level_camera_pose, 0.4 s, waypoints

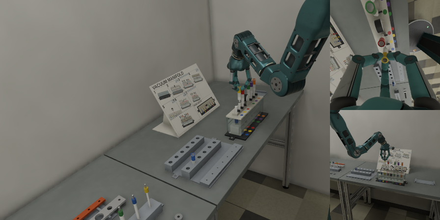R 285 444 1117, 1 100 1, 10 1 -100, 10, tips 0 -14 151, 12 7 151, -11 6 151. Base. Camera 674, -6 41 91, 99 15 0
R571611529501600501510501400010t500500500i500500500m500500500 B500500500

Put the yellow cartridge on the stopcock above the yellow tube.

R571613529501600501509501400000t500509495i489490493m511492493
